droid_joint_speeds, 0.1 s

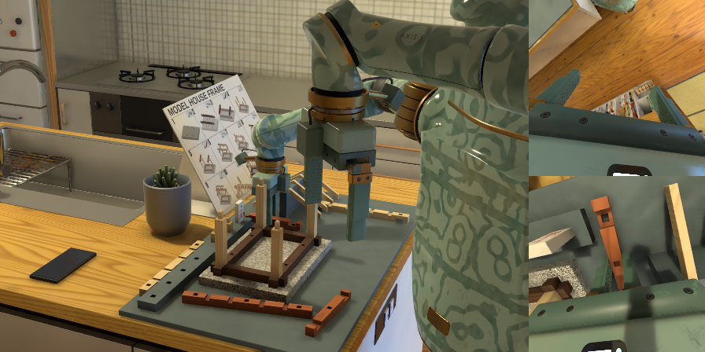R joints 107 114 -124 93 107 -83 -131, 188 -646 29, 0 1 -100, -69 -72 -1, 17. L joints 137 29 -107 100 162 -109 100, 398 117 379, 0 0 -100, 0 100 0, 110. Torso joints 426. Base. Camera 771 872 732, -33 -88 -34, -94 35 1

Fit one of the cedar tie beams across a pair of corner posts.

[0.00, 0.00, 0.00, 0.00, 0.00, 0.00, 0.00, 1.00, 0.00, 0.00, 0.00, 0.00, 0.00, 0.00, 0.00, 0.00, 0.000, 0.000, 0.000, 0.00]
